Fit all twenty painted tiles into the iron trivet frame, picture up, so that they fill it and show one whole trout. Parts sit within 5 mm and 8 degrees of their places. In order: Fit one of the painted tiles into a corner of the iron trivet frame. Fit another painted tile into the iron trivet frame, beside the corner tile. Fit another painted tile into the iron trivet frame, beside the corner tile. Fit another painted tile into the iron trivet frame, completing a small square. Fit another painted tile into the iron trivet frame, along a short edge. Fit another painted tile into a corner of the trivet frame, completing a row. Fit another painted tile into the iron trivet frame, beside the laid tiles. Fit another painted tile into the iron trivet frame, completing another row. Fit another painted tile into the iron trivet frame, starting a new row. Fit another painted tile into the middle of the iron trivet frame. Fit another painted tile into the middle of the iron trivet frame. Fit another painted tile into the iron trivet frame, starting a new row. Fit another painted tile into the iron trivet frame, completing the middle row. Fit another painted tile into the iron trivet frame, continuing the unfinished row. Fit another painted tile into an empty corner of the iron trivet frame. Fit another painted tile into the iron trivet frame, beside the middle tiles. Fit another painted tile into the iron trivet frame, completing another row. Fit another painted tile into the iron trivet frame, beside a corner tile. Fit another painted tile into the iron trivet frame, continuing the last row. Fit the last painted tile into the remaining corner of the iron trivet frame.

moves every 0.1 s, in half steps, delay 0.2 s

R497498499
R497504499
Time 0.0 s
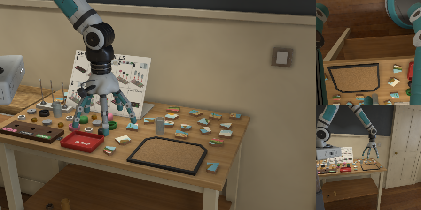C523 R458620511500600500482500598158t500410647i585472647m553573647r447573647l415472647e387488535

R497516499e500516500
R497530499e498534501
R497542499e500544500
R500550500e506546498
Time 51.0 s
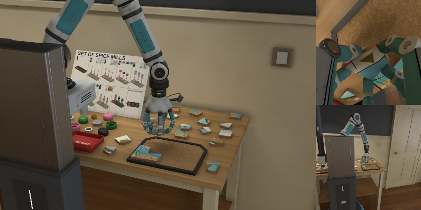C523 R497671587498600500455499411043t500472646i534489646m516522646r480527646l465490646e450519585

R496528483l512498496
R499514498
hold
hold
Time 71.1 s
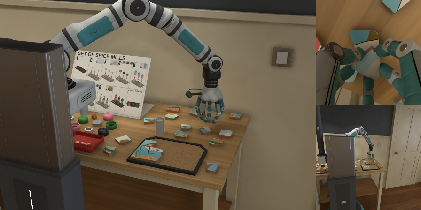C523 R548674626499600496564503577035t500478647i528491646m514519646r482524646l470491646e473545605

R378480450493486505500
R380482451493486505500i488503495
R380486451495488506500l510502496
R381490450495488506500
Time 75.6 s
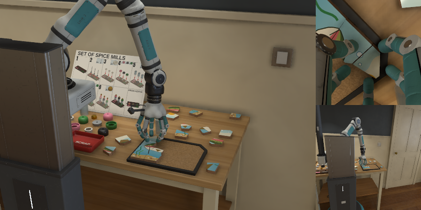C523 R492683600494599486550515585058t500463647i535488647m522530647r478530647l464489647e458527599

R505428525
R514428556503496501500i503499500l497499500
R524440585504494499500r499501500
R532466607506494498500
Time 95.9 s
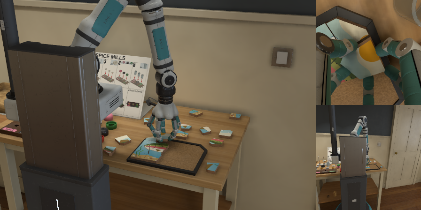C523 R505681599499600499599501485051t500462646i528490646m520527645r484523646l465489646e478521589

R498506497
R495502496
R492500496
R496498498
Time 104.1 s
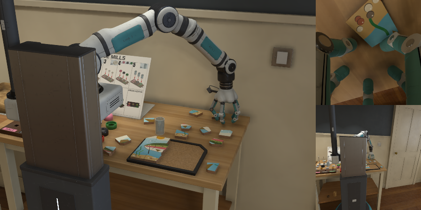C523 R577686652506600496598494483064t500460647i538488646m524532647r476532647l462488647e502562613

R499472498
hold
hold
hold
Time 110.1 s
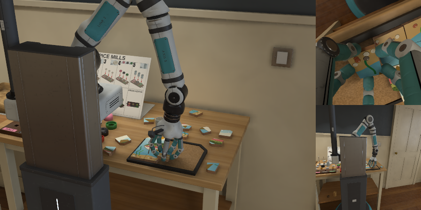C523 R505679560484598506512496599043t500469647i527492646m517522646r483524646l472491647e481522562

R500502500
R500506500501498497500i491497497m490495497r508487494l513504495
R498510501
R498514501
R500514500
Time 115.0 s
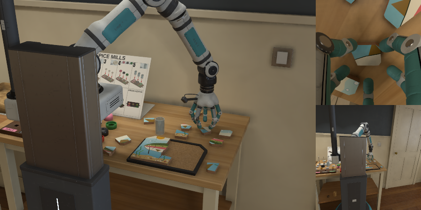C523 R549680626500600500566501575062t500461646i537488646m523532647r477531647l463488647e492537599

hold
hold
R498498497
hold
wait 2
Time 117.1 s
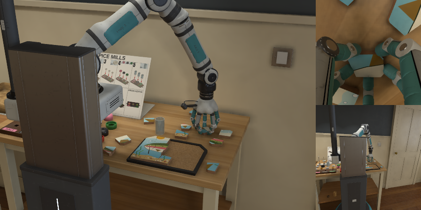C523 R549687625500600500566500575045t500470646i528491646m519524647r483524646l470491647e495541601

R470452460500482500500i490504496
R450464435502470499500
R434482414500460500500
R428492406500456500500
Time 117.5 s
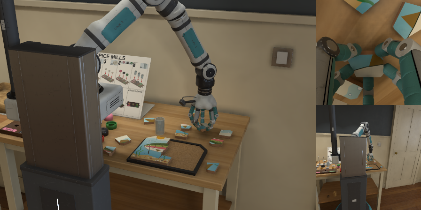C523 R545678619500600500558500581044t500470646i528490646m519524647r483524646l470491647e489531595

R429494403500456500500
R428496402498456501500
R425498401498456501500
R426500403500454500500
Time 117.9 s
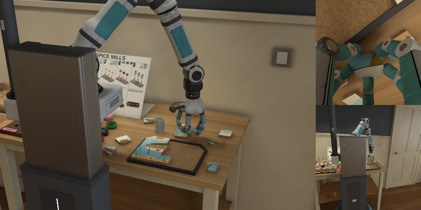C523 R529677598500600501528499596044t500470646i528490646m519524647r483524646l470491647e482523584

R428502406500456500500
R439504421497464499500
R455506441497472499500i490505496m489490494l515504494
R475512466498482501500
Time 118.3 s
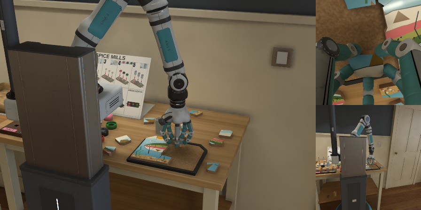C523 R515677579500600501499499600044t500470646i528490646m519524647r483524646l470491647e478519575

R490516485
R498512497
hold
hold
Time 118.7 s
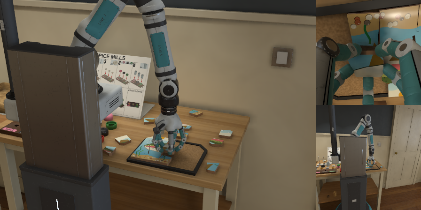C523 R508680570500600500484500599044t500470646i528491646m518524647r482524647l470490647e479520571

hold
hold
hold
hold
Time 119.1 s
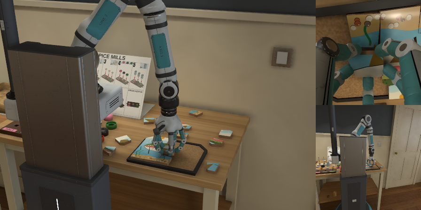C523 R508680570500600500485500599044t500470646i528491646m518524647r482524647l470490647e480520571

R501498502
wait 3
R499504498498498501500
R499506498
R500508500499498503500
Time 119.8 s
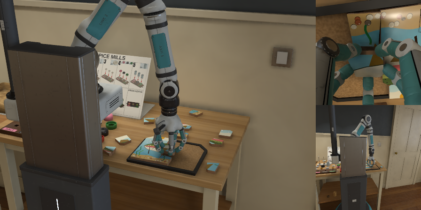C523 R509680571500600500485500599044t500470646i528491646m518524647r482524647l470490647e480520571

R498508501i491504497
R496504501
R492500498
R489500498
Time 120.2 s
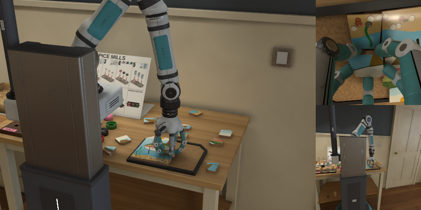C523 R508682571498600499483500599044t500470646i528491646m518524647r482524647l470490647e482522571

R489500498
R493500497500498500500r509490495l515506493
hold
hold
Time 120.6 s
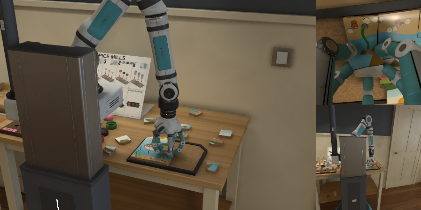C523 R507682570498600499483500599044t500470646i528491646m518524647r482524647l470490647e482521571

Rt500506498i493502497m492492496r507492496l512504495
Rt500502499i498501499m497497499r502497499l504501499
Rt500499500i501500500m500501500r500501500l499500500
hold
Rt500499500i501500500m501501500r500501500
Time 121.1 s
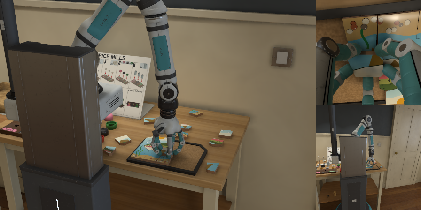C523 R507682570498600500482500598046t500469647i528491646m518525647r481524647l469490647e481521571

Ri501500500m501501500l500500499
Rt500497500i503499500m502503500r499502500l498499500
Rt500494500i506498500m504506500r497505499l495498499
Rt500493500m505506500
Rt500494500m504505500l498499500
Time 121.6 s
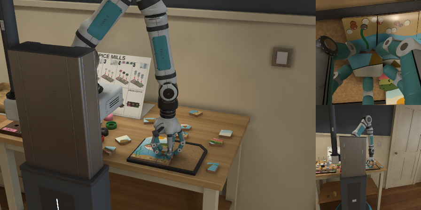C523 R507682570498600499482500598050t500467646i531490646m519527646r480526647l467489647e481521571

Rt500496500m503503500
Rl501500500
Rt500501500
Rt500502500
hold
R498496501t500498500i504499500m502503500r498503500l497499500
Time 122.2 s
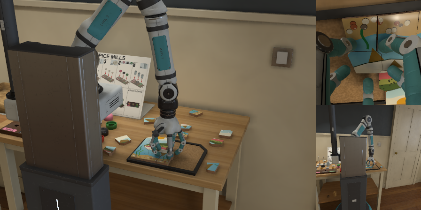C523 R507682570498600499482500598062t500461646i535489647m524532646r478530646l464488646e482521571

R498488501t500497500
R501478502m501501500
R516478509500492500500m499499500
R535482520500482500500l499500500
R563488535502472499500
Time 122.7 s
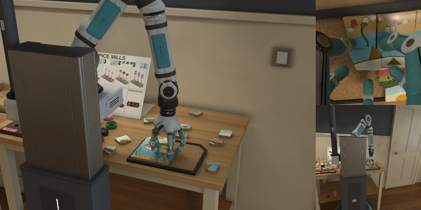C523 R507679570498600499482500598067t500459646i539488647m525534646r476533646l461487646e478519571

R585492546502460499500
R598496554500454500500
R602498557500452500500
R602500557502452499500
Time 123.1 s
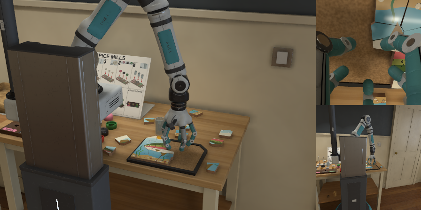C523 R523677579499600499458500591066t500459646i539488647m524533646r476533646l461487647e483522576

R600502555503454498500
R597506553502454499500
R587508549502458499500
R564508536501470497500
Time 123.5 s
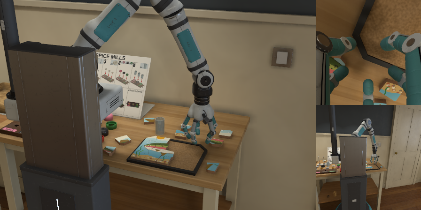C523 R543677590499600500431500572066t500459646i539488647m524533646r476533646l461487647e490529581

R538508520501482497500
R515504507502492499500
R503498501
hold
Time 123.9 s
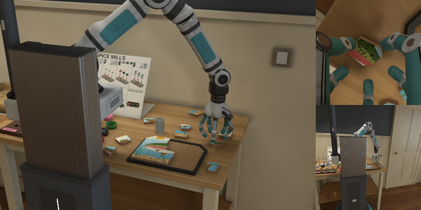C523 R558680599499600500415500553066t500459646i539488647m524533646r476533646l461487647e497537585

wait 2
R497498499
hold
R494498499
hold
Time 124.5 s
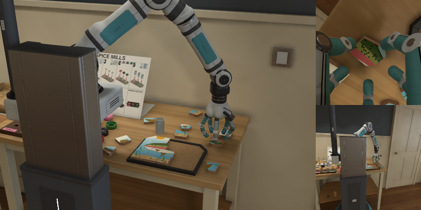C523 R558680599500600500415500553066t500459646i539488647m524533646r476533646l461487647e497537585

hold
hold
R499516498t500503500i497501500m498498500r502498500l503501500
R499532498500498500500t500504500i495501500m498497500r503497500l505501500
R497534499t500504500m498496500r503497500
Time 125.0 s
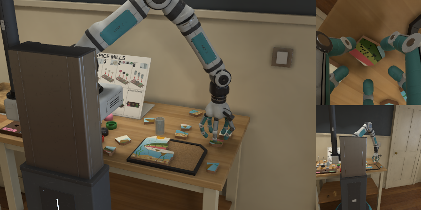C523 R558680599500600500415500553066t500459646i539488647m524533646r476533646l461487647e497537585

R497526499t500504500i495501500m498496500r502497500l505501500
R497512499t500504500i495502500m497497500r502496500l504502500
Rt500504500i495502500m497497500r502497500l504502500
Rt500504500i495502500m497497500r502497500l505502500
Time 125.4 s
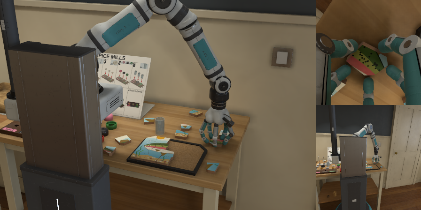C523 R558687599499600500415499552056t500464646i533489647m521529646r479530646l466489647e500541586

Rt500499500i495502500m501500500r503497500l505501500
Ri495502500r503497500l505501500
Ri500500499r502497501l500500499
Rt500502499i496501498m498497499r501499499l503501498
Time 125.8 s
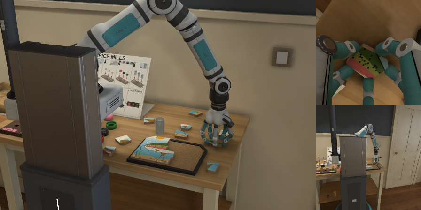C523 R558687599499600500415499552053t500464647i529491647m521529647r482526647l471490647e500541586

Rt500506498i492503496m495493497r503495497l508503496
Rt500509497i487504495m492489496r506491495l512504496
R499496498t500509497i486505494m493489495r507490495l513504495
R497484499r507491496
R497472499499504498500m494490496
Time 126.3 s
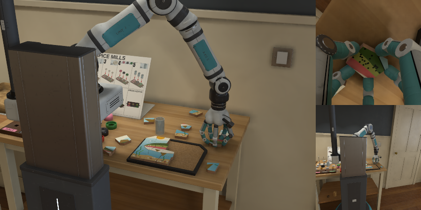C523 R558687599499600500415499552049t500466646i528491646m519528646r482524646l472491646e500541586

R489466495499520498500
R479466490500538500500
R469472487501560502500
R460480484501578502500
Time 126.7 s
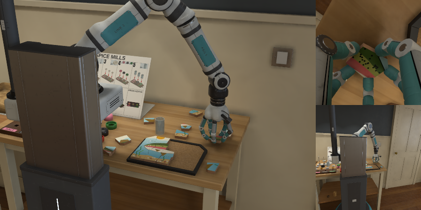C523 R556681598500600500424500564049t500466646i528491646m519527646r482524646l472491646e496536585

R456486482498586501500
R456490482498588501500
R456492482498588501500
R455494480498590501500
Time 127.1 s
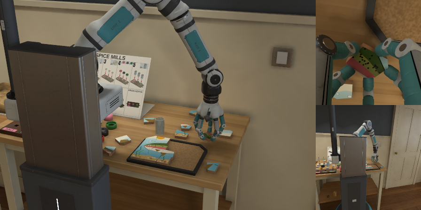C523 R547678594499600500477500597049t500466646i528491646m519527646r482524646l472491646e491531583

R455496480498590501500
R456496482498588501500
R456496482498588501500
R456498482498590501500
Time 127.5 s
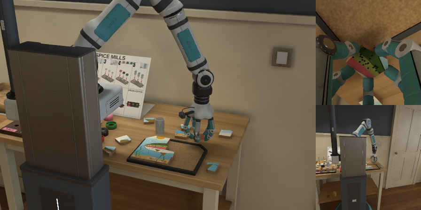C523 R538677590498600500544501590049t500466646i528491646m519527646r482524646l472491646e487527581

R456498482498590501500
R456500482498588501500
R456500482497588502500m495489496r506492496
R456502482497590502500
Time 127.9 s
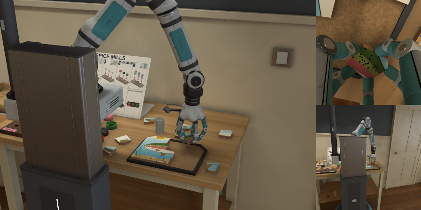C523 R529677586498600500587502549049t500466646i528491646m519527646r482524646l472491646e485524580

R456502482497590499500
R456502482497588499500
R463504484497576502500
R471506486497560502500
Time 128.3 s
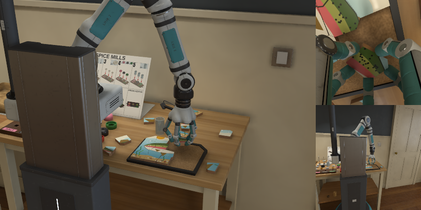C523 R519677582497600500598503482049t500466646i528491646m519527646r482524646l472491646e482522578

R483508492498538501500
R491510497500518500500
hold
hold
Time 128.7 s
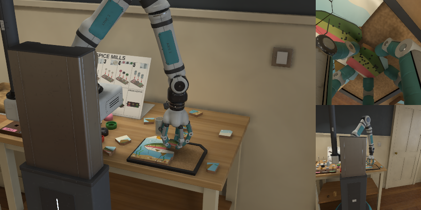C523 R514680580496600500584503445049t500466646i528491646m519527646r482524646l472491646e482522576

hold
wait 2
R501500502
Rr506493497l513502495
hold
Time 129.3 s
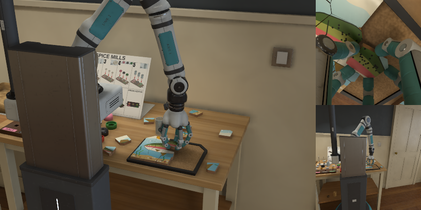C523 R514680580496600500584503445049t500466646i528491646m519527646r482524646l472491646e482522576

hold
R499504498500498500500
R499510498499496498500
R498510501
R498508501
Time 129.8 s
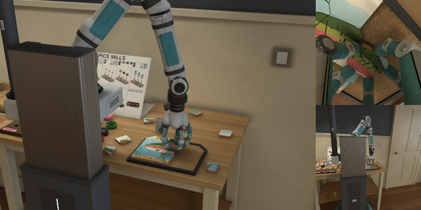C523 R514681580496600499584503446049t500466646i528491646m519527646r482524646l472491646e482522577

R494504499
R491500497
hold
R496498498
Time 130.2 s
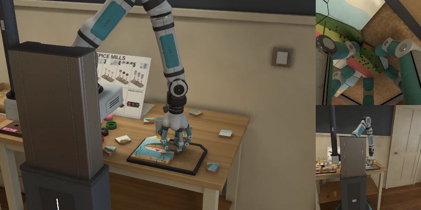C523 R513683580496600499585502447049t500466646i528491646m519527646r482525646l472491646e484523577

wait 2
Rt500506498i490504496m496491497r504495498l510502496
Rt500502499i496501499m499497499r502498499l503501499
Rt500499500i501500500m500501500r500501500l499500500
hold
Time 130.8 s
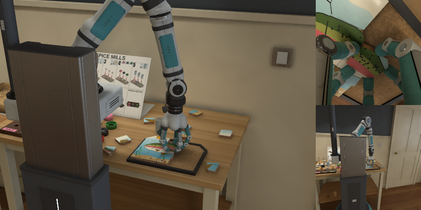C523 R513682579497600499585502447049t500466646i528491646m520528646r482525646l472491646e484523577

Rt500499500m501500500r499501500
Rt500499500i501500500m501500500l499499500
Rt500497500i502499500m502502500r498502500l497499500
Rt500495500i507497500m503504500r496505500l493497500
R500500500i507497500r496505500l493497500
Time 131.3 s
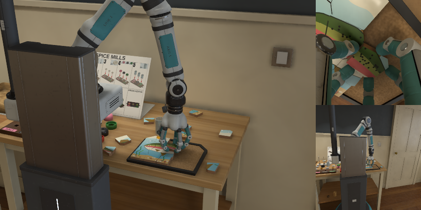C523 R513682579496600499585502447053t500464646i530490647m521529646r481526646l470491646e484523577

Rt500498500m501501500r497504500l494498500
hold
Ri501500500
hold
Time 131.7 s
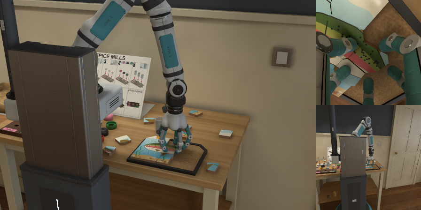C523 R513683580496600499585502447063t500460646i537487647m523532647r477532646l463488646e484523577

hold
R497488499t500499500i502500499m501501500r499501500l498499500
R499478503500498500500
R503476515500490500500i501500500r499501500
R507482532501480502500
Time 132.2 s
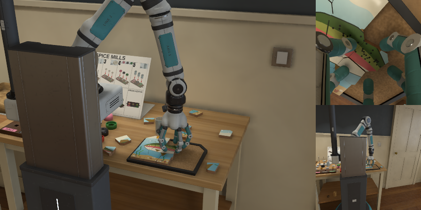C523 R513681580496600499585502447064t500459646i538488646m523532647r477532646l462488646e483523577

R519486560503462501500
R528492587502444499500
R532494604502434499500
R533494608504430499500
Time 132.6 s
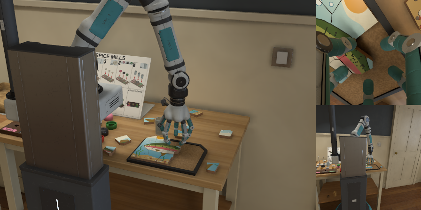C523 R517677593497600499596503473066t500459646i539488647m524533647r476533646l461487646e480521584

R533496608504430499500
R534498610504430499500
R534500610503428498500
R535500607503428498500
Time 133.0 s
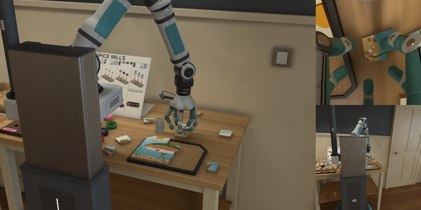C523 R524677614498600499598503521066t500459646i539488647m524533647r476533646l461487646e481524593

R535500607502430499500
R534502610502430499500
R533502608503428501500
R533502606504430499500
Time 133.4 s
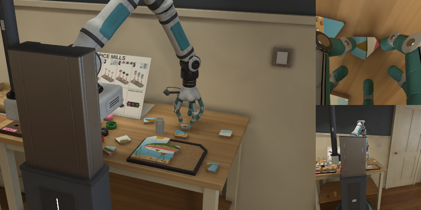C523 R533677642499600499567502574066t500459646i539488647m524533647r476533646l461487646e483533608

R533504601503434498500
R529506592502438499500
R520506569502454499500
R511506541502472499500
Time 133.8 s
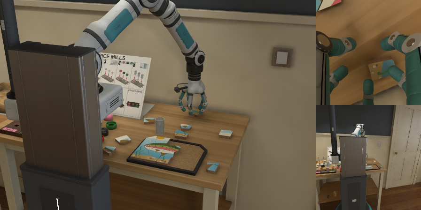C523 R540679665499600499522501598066t500459646i539488647m524533647r476533646l461487646e486543619

R504502517502488499500
R502498503502496499500
hold
R499498498
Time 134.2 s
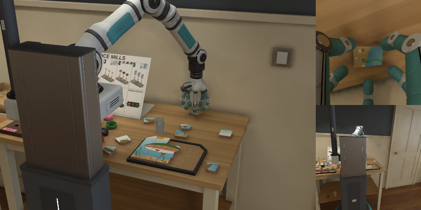C523 R542680671500600500509500600066t500459646i539488647m524533647r476533646l461487646e487547621

hold
hold
R498498497
hold
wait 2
